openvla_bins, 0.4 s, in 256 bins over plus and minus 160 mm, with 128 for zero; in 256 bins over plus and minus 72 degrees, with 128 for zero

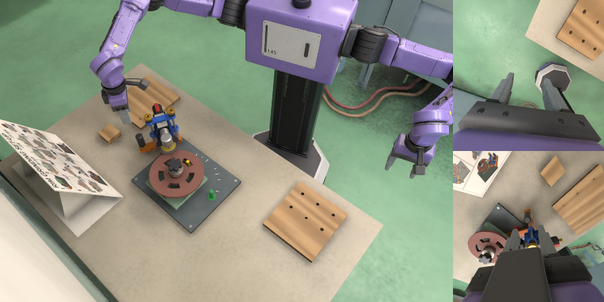R -329 -119 1227, 4 57 82, -22 -80 56, 40. L 507 51 1086, 4 56 82, -91 -33 27, 59. Base. Camera 1965, -4 -57 -82

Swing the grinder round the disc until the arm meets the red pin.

121 114 119 128 128 128 108 128 128 128 128 128 128 161 128 128 128
